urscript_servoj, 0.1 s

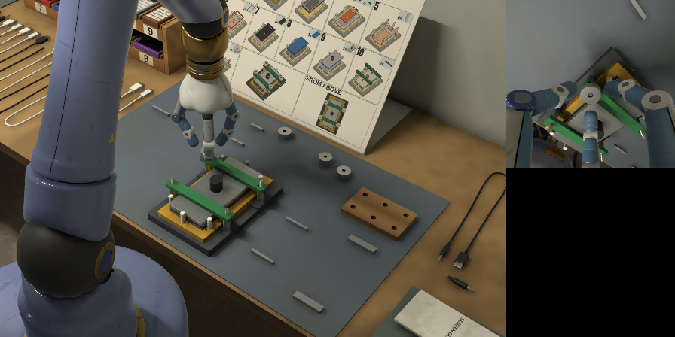R joints -18 22 1 112 -1 46 94, 458 135 78, 0 0 -100, 26 -97 0, 36, tips 0 -26 147, 22 13 147, -22 13 146. Torso joints 474. Base. Camera -268 -530 865, 60 47 -65, 63 -78 2
servoj([-0.3213, 0.3910, 0.0092, 1.9469, -0.0094, 0.8047, 1.6471])
rq_move(191)
set_thumb([0.000, -0.026, 0.147])
set_index([0.022, 0.013, 0.147])
set_middle([-0.022, 0.013, 0.146])
set_torso([0.474])
set_base([0.000, 0.000, 0.0000])

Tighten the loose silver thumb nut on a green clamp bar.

servoj([-0.2769, 0.4048, 0.0580, 1.9569, -0.0262, 0.7785, 1.5286])
set_index([0.022, 0.014, 0.147])
set_middle([-0.022, 0.014, 0.146])
set_base([0.000, 0.000, -0.0001])
